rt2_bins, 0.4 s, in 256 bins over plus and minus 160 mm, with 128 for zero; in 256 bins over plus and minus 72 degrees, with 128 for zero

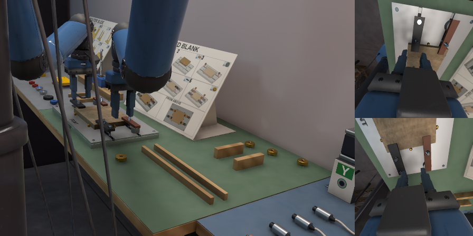R 423 154 86, 0 0 -100, 91 -41 0, 37. L 474 375 85, 1 0 -100, 89 -46 1, 37. Base. Camera -399 -516 429, 82 48 -31, 53 -85 8

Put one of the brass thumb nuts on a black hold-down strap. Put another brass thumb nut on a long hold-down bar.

0 171 50 130 128 128 128 131 90 56 130 128 128 114 131 128 128 128
